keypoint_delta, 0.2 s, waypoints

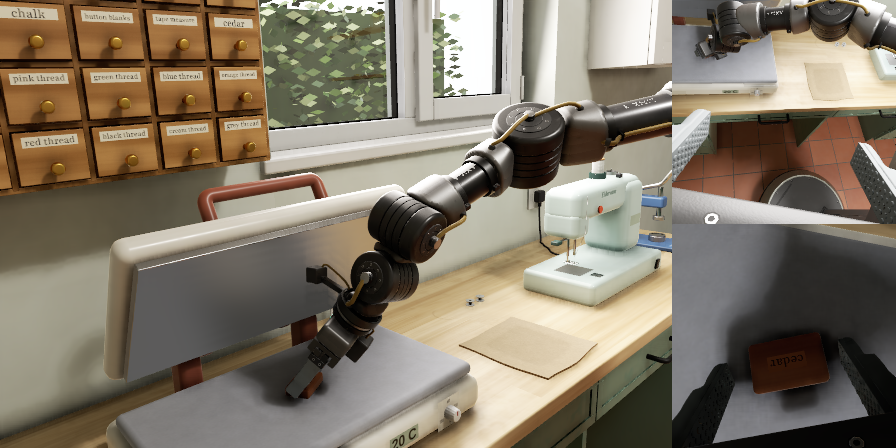R -65 410 755, -58 79 22, 34 -1 94, 82. L 345 -61 431, -27 66 70, 92 -3 38, 110. Camera 521, -1 23 97, 100 5 0

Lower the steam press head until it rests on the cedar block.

R519462485507505503494497498 L501499500
